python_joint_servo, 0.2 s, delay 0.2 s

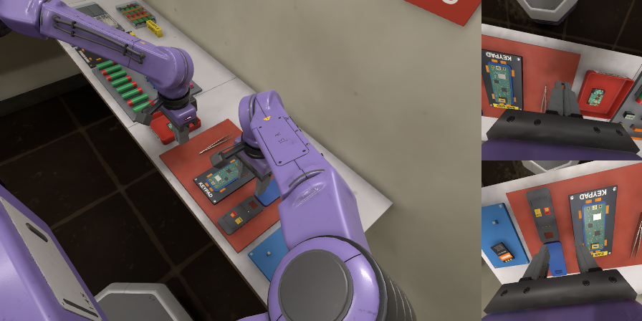R joints 127 16 53 90 105 83 -144, 509 -53 854, -1 -1 -100, 9 100 -1, 50. L joints 132 39 50 109 -38 -84 73, 474 165 849, 0 -1 -100, 9 100 -1, 5. Torso joints 591. Base. Camera 215 -264 1406, 46 39 -80, 71 -70 6
right.servo_j([2.213, 0.272, 0.924, 1.570, 1.825, 1.444, -2.507])
right.gripper.move(0.050)
left.servo_j([2.302, 0.675, 0.866, 1.896, -0.663, -1.464, 1.271])
left.gripper.move(0.005)
torso.move(0.591)
base.move(0.000, 0.000, 0.000)

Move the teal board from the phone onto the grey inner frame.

right.servo_j([2.139, 0.078, 0.984, 1.416, 1.849, 1.449, -2.439])
left.servo_j([2.364, 0.935, 0.761, 1.905, -0.721, -1.578, 1.114])
left.gripper.move(0.006)
